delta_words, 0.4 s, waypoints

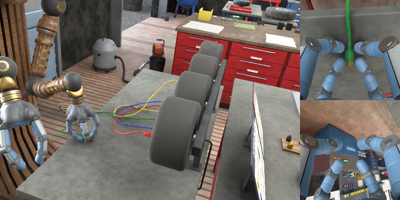R -299 576 633, 39 78 -49, 85 -51 -14, 47, tips 0 -33 179, 33 0 179, 0 33 179, -33 0 179. L -229 809 1082, 20 98 -9, -37 16 91, 33, tips 0 25 176, 27 -2 177, 0 -28 179, -28 0 179. Base. Camera 829, 5 47 88, 100 -10 0

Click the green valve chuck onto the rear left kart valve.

R right 1 near 1 close 1t500500500i500500500m500500500r500500500 L right 2 down 7 near 1 tipaway 0 close 32t500488494i478501488m500525486r525500486 B500500500
